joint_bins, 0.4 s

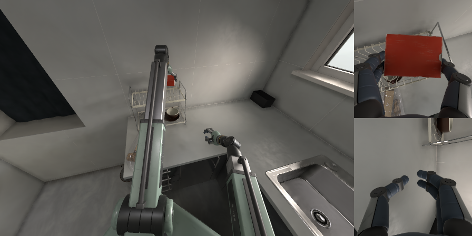R joints -19 86 50 38 -45 -42, 613 141 101, 49 63 -59, 48 37 80, 17, tips 0 -18 146, 12 17 146, -12 17 147. L joints 28 118 263 1 -85 88, 698 518 394, 49 25 -84, 45 -89 0, 106, tips 0 63 146, 12 -60 147, -12 -60 147. Torso joints 556. Camera 33 44 745, 65 38 -66, 51 -86 0

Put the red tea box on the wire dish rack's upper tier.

128 128 128 128 128 128 36 128 128 128 128 128 128 128 128 128 137 114 122 123 129 139 184 128 128 128 128 128 128 128 128 128 128
